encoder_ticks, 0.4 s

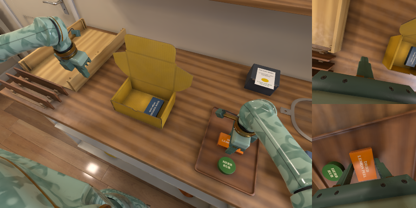R joints 81 75 -84 97 113 -96 -32, 450 -450 19, 0 0 -100, 99 -11 0, 62. L joints 93 40 -74 106 121 -120 101, 507 171 149, 18 -2 -98, -8 -100 1, 0. Torso joints 310. Base. Camera 144 -269 605, 55 20 -81, 32 -95 -3
2975,2896,1087,3156,3338,954,1687,62,3102,2501,1201,3259,3428,683,3195,0,310,0,0,2048

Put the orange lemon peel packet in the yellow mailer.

2990,2898,1091,3162,3355,929,1706,49,3102,2501,1201,3259,3428,682,3196,0,310,0,0,2048
